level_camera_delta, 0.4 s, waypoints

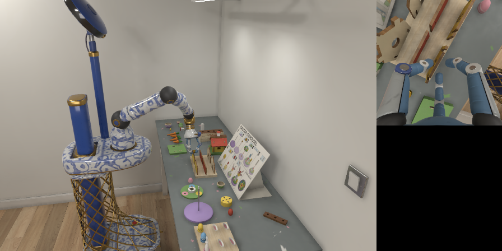R 24 866 1620, 10 94 -33, -99 5 -15, 30, tips 0 -23 147, 20 11 147, -20 11 147. Base. Camera 953, 0 39 92, 100 1 0

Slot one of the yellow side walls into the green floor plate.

R501521501500500500501t500500500i500500500m500500500 B500500500
